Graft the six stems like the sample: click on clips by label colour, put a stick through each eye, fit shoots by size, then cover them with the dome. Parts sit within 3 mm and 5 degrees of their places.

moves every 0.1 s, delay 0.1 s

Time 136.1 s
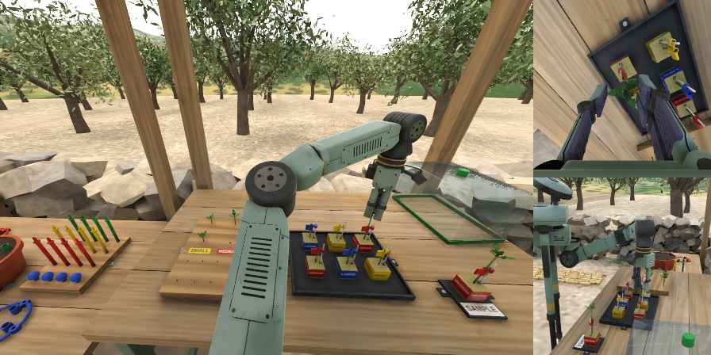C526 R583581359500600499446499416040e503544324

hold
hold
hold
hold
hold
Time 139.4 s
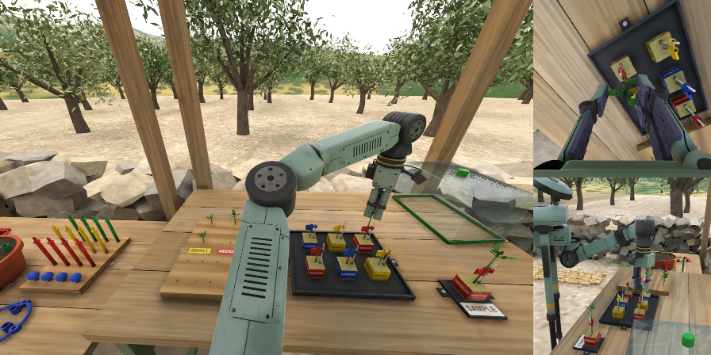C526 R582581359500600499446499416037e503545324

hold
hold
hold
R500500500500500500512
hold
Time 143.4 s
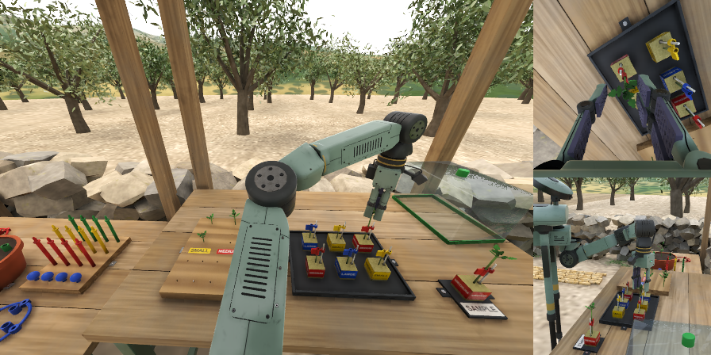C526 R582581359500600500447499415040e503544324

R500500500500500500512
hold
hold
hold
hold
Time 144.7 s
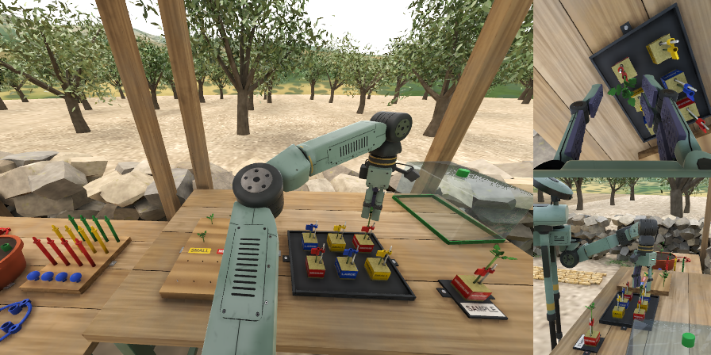C526 R581581360509600497447502415052e497546325

hold
R499500500500500500485
hold
R500500500
hold
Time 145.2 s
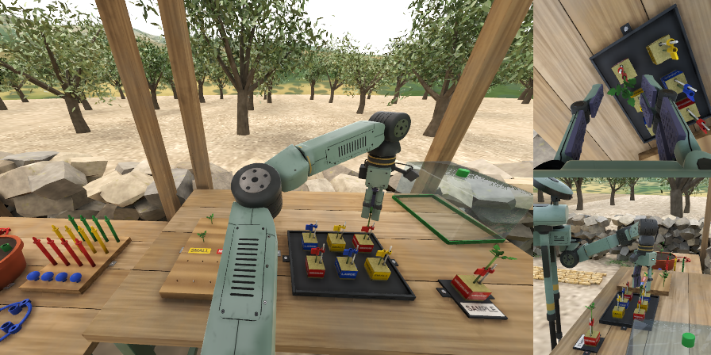C526 R581581360509600497447502416048e496546326

hold
hold
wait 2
R501500500500500502500
R503499499501500504500
R504499499502500506500
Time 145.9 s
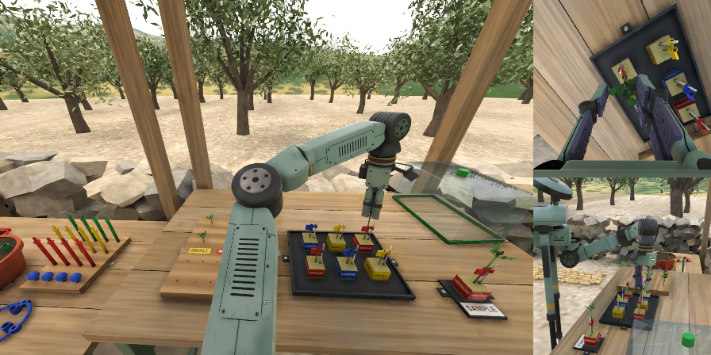C526 R581581360508600497447502415037e497546325

R504499499502500506500
R503500499501500505500
R502502499
hold
hold
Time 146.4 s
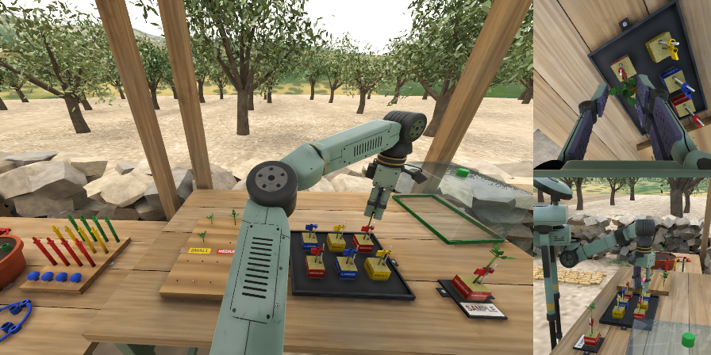C526 R583581359500600499446499416037e503544324

R500501500500500500503
hold
hold
hold
hold
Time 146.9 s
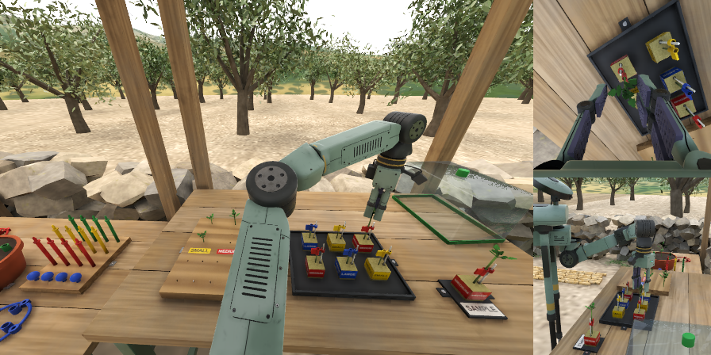C526 R583582359500600499446499416040e503545324

hold
R500500500500500500512
hold
hold
hold
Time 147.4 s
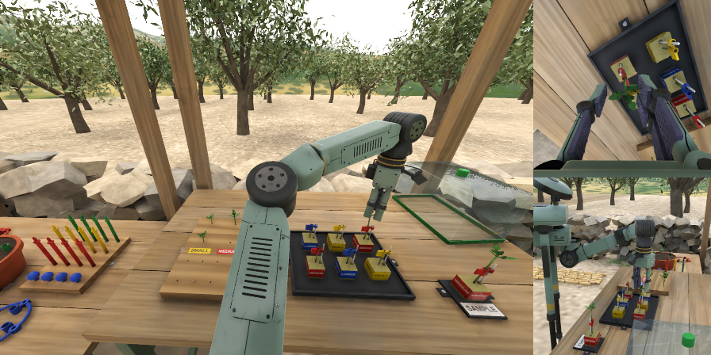C526 R583582359500600499446499416044e503545324

hold
hold
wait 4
R497499501499500495500
R494499503497500490500
R494499503497500492500e481502502
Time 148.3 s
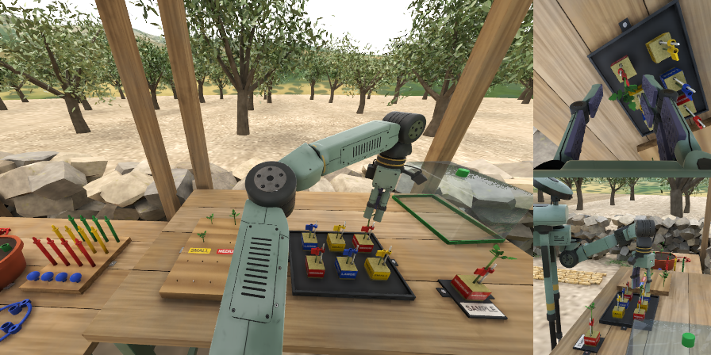C526 R582581359502600499446500416052e501545325

hold
hold
hold
R499500500500500500485
hold
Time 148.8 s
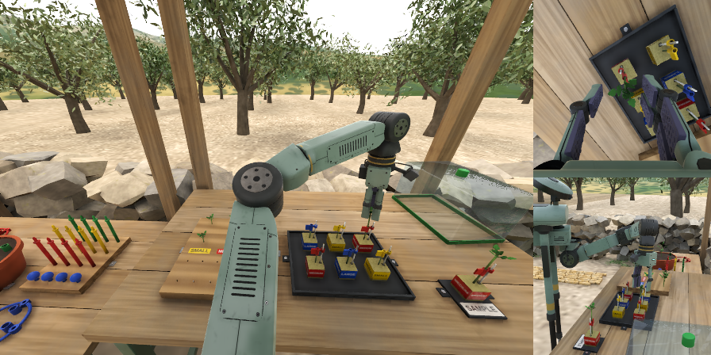C526 R581581360509600496446501416052e497545325

hold
hold
hold
hold
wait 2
R501500500501500501500
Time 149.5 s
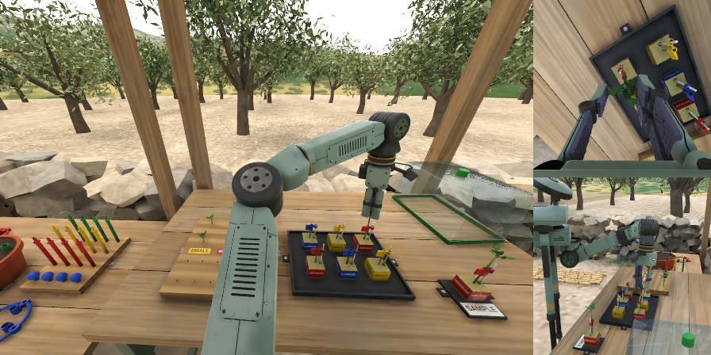C526 R581581360509600496446501416037e497545325

R503499500502500504500
R504498499502500506500
R504499498502500506500
R503501498502500505500
R501502499
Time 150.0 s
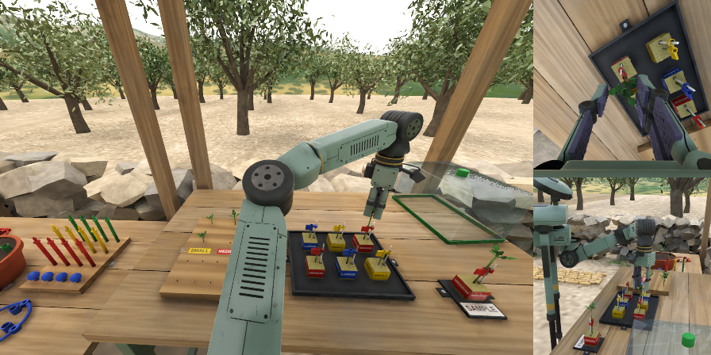C526 R582581359501600499446500416037e502544324

R501502500
hold
R500501500500500500503
hold
hold
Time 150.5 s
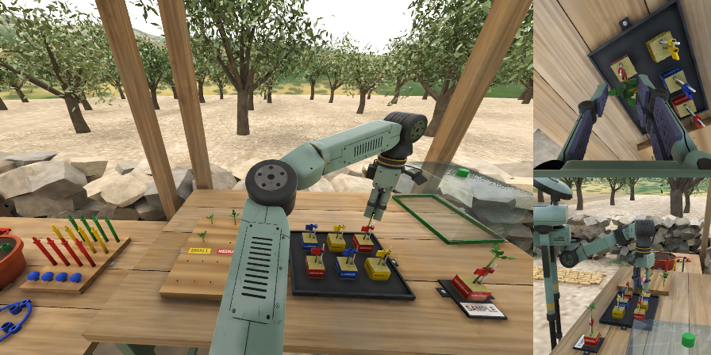C526 R582582359499600500446500416040e503543324

hold
hold
hold
R500500500500500500511
hold
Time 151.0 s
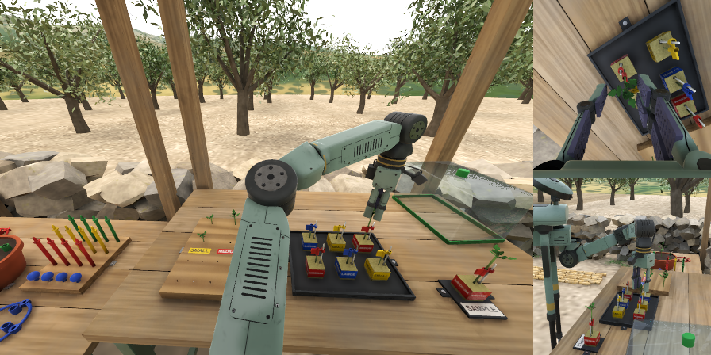C526 R582582359500600500446500416041e503544324

hold
hold
hold
hold
hold
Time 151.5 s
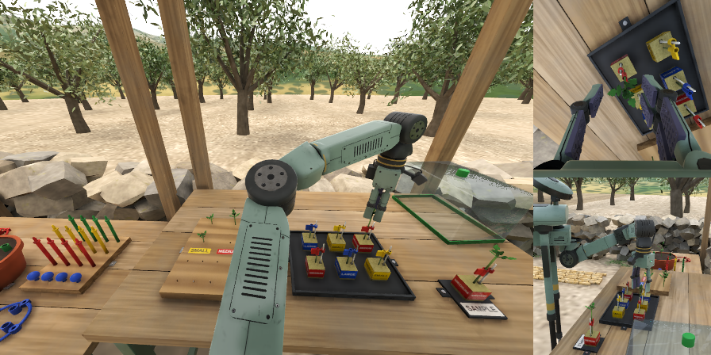C526 R582582359499600500446500416052e503544324

hold
hold
hold
R500490500
R499480500500500500495
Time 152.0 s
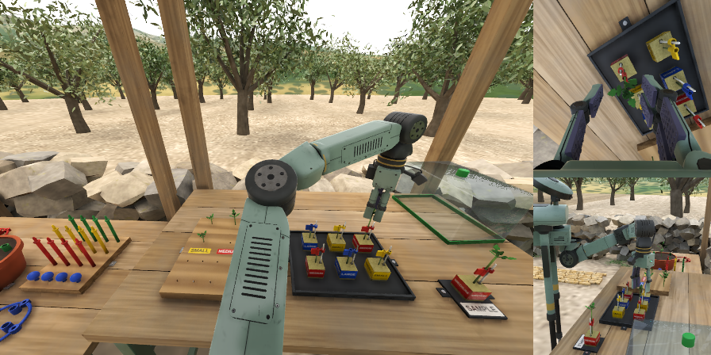C526 R582581359499600500446499416052e503543324

R493473500
R484472500
R468483501
R455497501
R447507501
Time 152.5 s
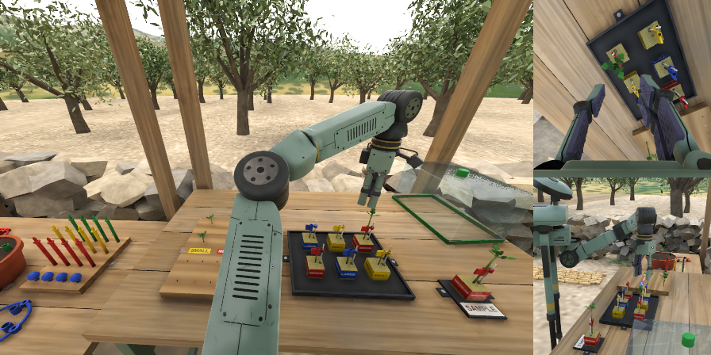C526 R572570359500600500446500416047e499538322

R447511500
R446513500
R447512501
R448512501
R447512501
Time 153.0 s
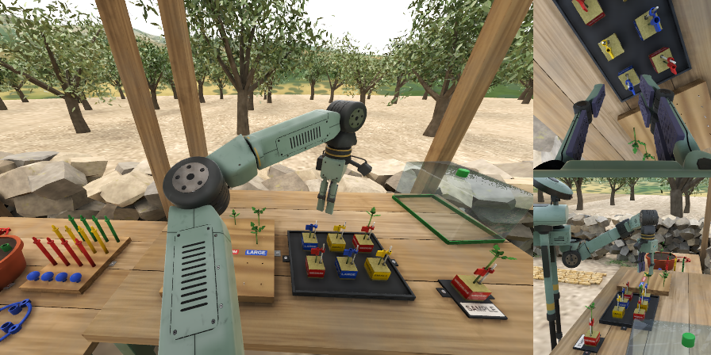C526 R544576360500600500446500416047e470540319

R446512501
R447512500499501500500
R447512500
R447512501
R447512501
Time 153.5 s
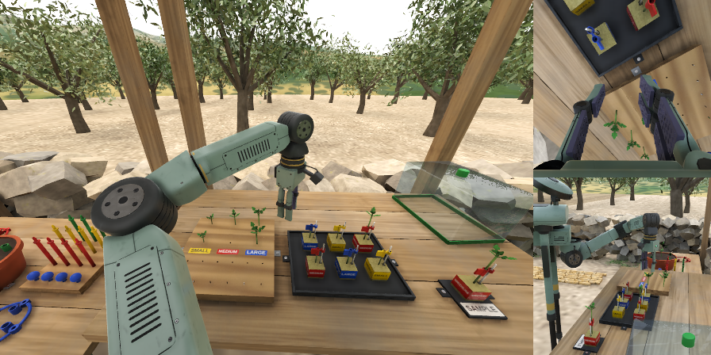C526 R515582360501600500446500416047e446546310

R446512500
R448511500
R448512501
R447512501
R448512501e477507474
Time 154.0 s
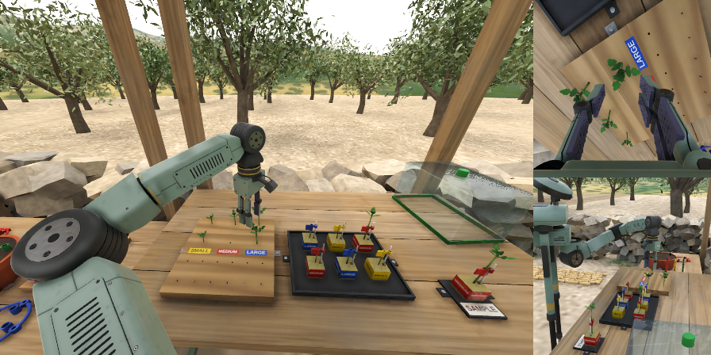C526 R486589360500600500446500416047e429553298

R448512501e481496470
R446512501e483497471
R448511500e485505477
R450511500e486509480
R460509500
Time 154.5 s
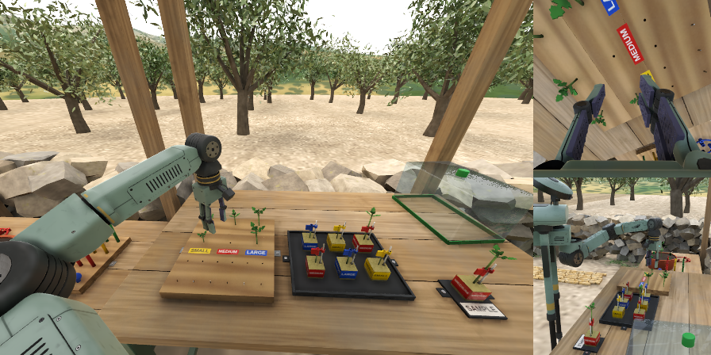C526 R457595361500600499446500416047e418555284

R471506501
R486503501
hold
hold
hold
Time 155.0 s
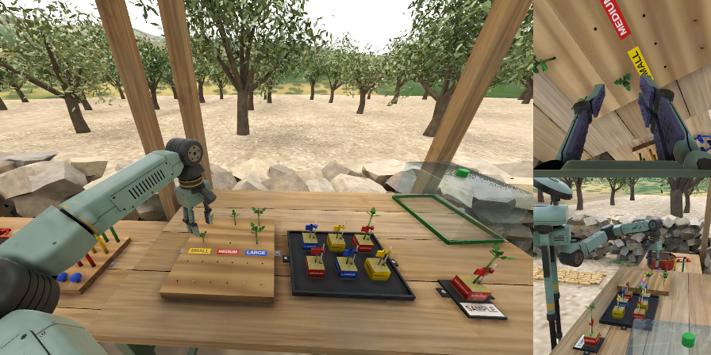C526 R447598361500600499446500416047e415558279

R500505499
R501511499
R501514499501499500500
R500514500
R500511500
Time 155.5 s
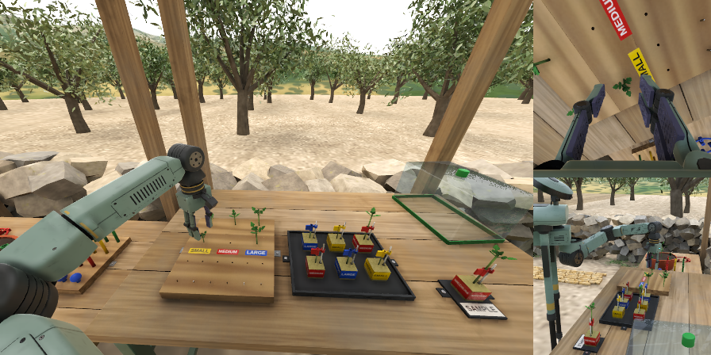C526 R447602360500600500446500416047e414560279

R500507500
R500504500
hold
hold
R500500500500500500480
hold
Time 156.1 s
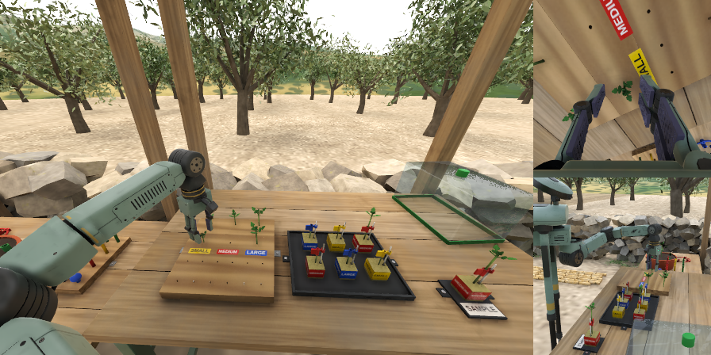C526 R447605361500600500446500416047e413562278

hold
hold
hold
hold
hold
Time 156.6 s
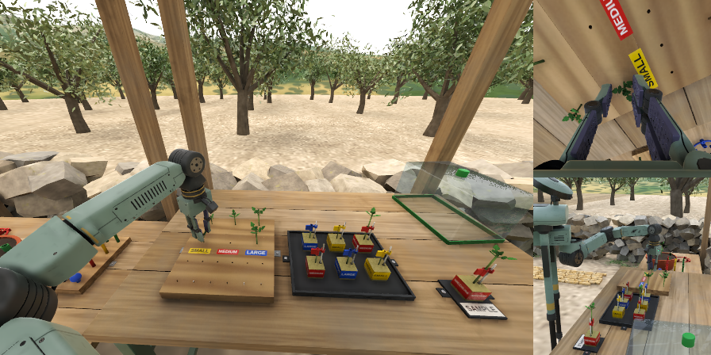C526 R447605361500600500446500416027e413562278

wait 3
R500499500
R500496500
R500492500
R500490500
R500489500
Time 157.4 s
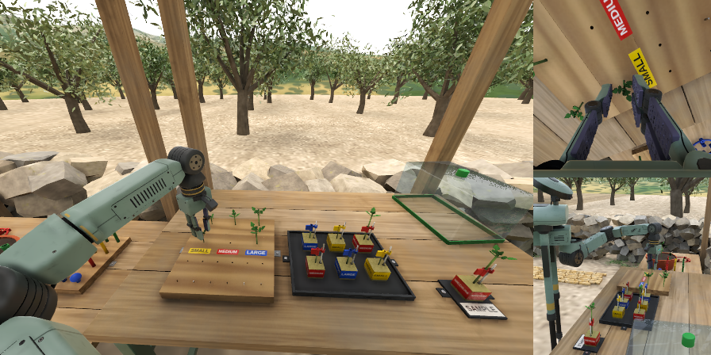C526 R447603361500600500446500416027e414561278

R500486500
R501485500
R501491500
hold
hold
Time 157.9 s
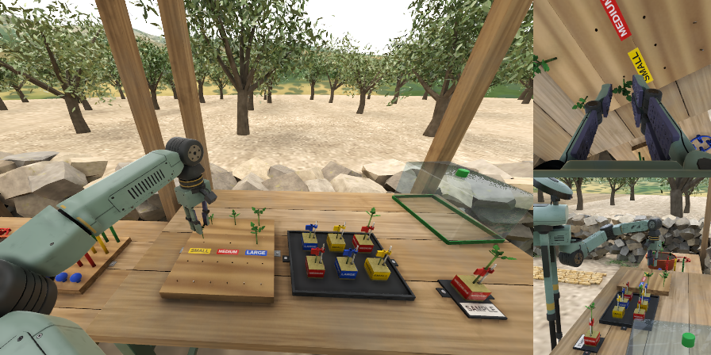C526 R447597361500600500446500416027e415558279

R501491499
R504481499
R515472497
R528469495499500500500
R541473492
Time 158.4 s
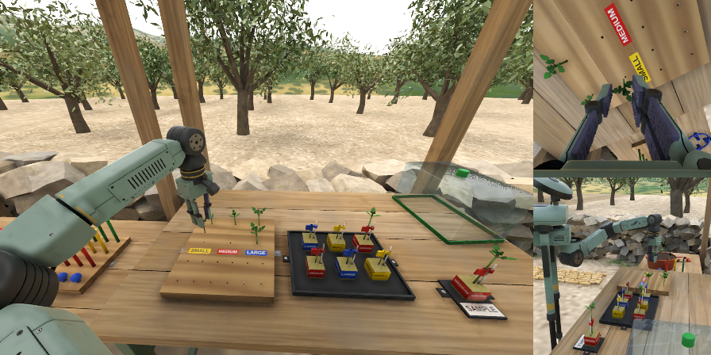C526 R452588360500600500446500416027e417554280

R549482491
R552489490500500499500
R553493490
R555494490499500499500
R554495490
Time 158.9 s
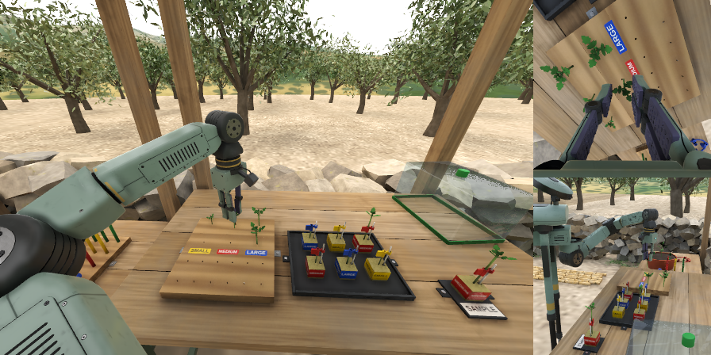C526 R479580354500600500446500416027e424546286

R555495490
R554495490
R554495490e525494524
R553495490499500499500e526501528
R554495490
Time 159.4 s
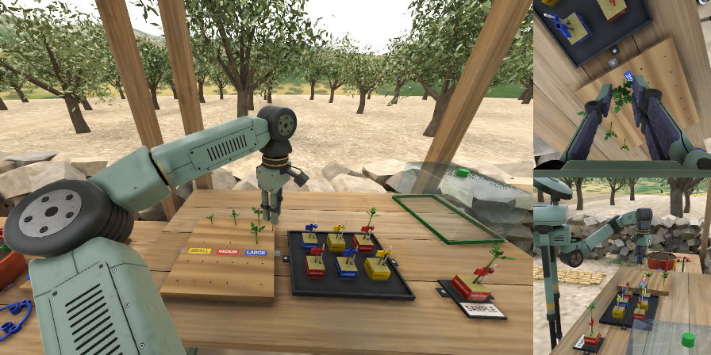C526 R509577349500600499446499416027e436540297

R554495491
R554494490500500499500e535502527
R553495490e536505527
R553496491
R555494490500500499500e543499520
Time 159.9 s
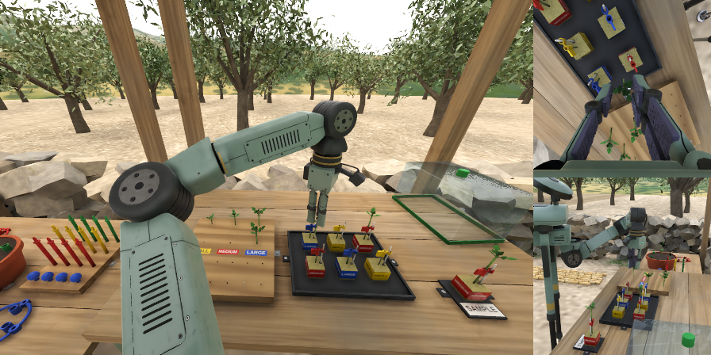C527 R538574343501600498446499416027e455540312

R555494489e545505521
R555495490
R555497490500500499500
R553499490
R545509492500500499500
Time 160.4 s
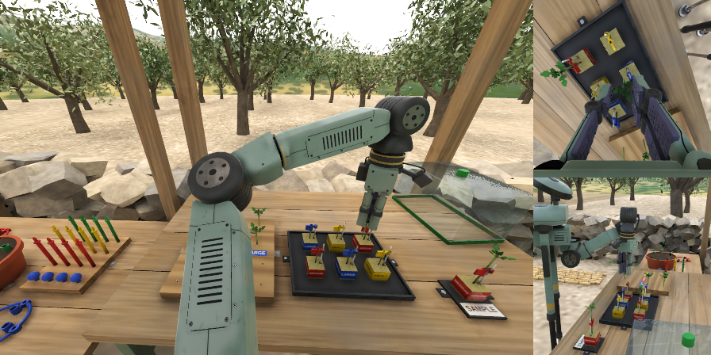C526 R568572338502600497447499415027e480539321

R536518494
R521521497
R508518498
R501511500
hold
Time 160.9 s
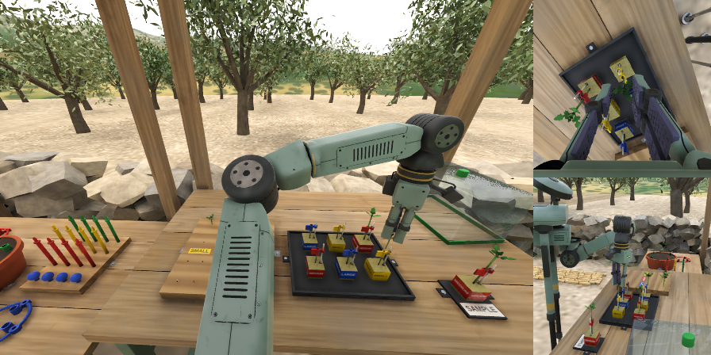C526 R581580335502600497447499415027e493541323

hold
hold
R500503500499500500500
R500506500498500500500
R500507500
R500506500
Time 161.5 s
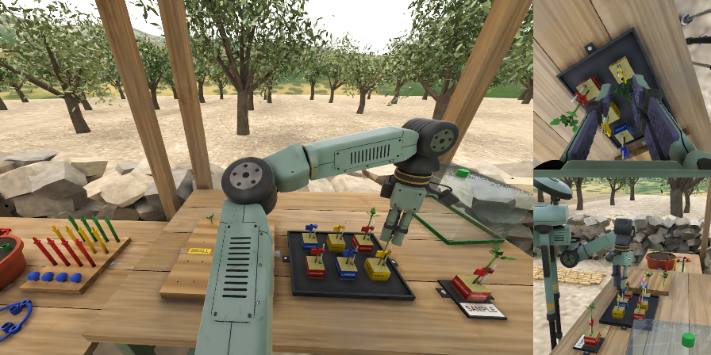C526 R581582335502600496447498416027e493542324

R500507500
R500507500
R500504500
hold
hold
R500501500499500500503
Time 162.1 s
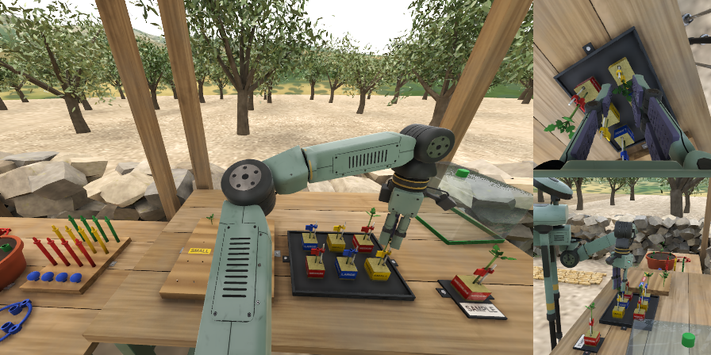C526 R581585335502600496447498415027e492544324

hold
R500500500
hold
hold
hold
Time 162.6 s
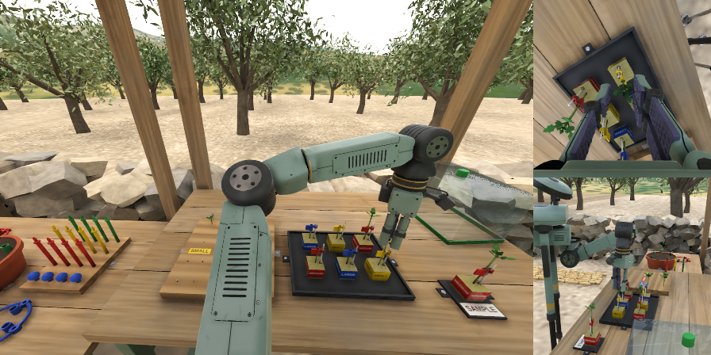C526 R581585335502600495447497416030e493544325

R500500500500500500512
hold
hold
hold
hold
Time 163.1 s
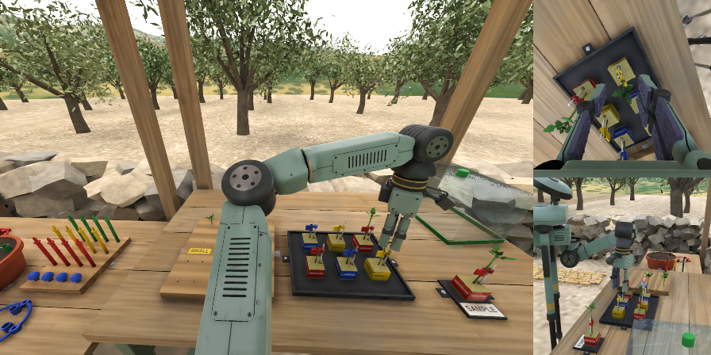C526 R581585335502600495447497416042e492544324

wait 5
R498499500501500496500
R496499501502500493500
R496499501501500495500
hold
R501500500
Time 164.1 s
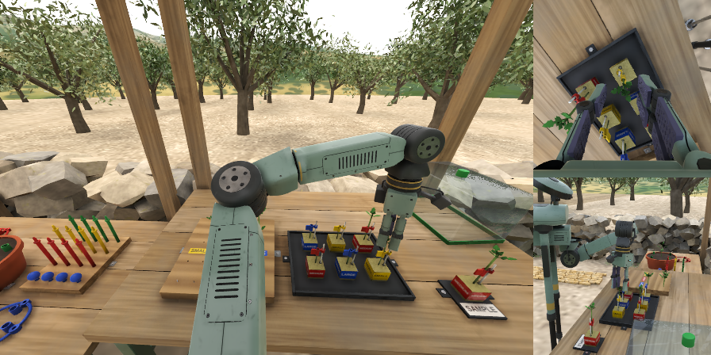C526 R580585336509600496447502415042e488545325

R500500500500500500485
hold
hold
hold
hold
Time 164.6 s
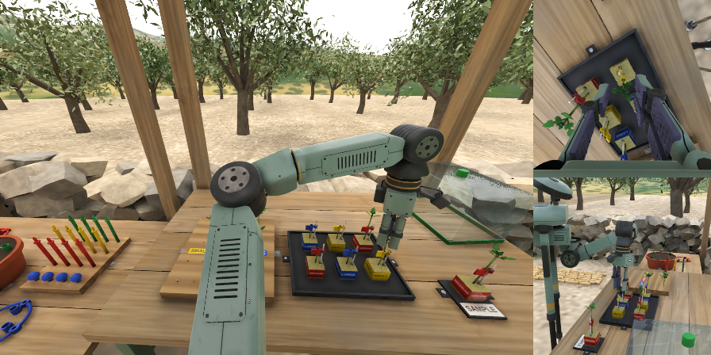C526 R580585335509600496447502416029e487545325

hold
hold
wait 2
R502499500501500502500
R503499499502500505500
R504499499502500507500
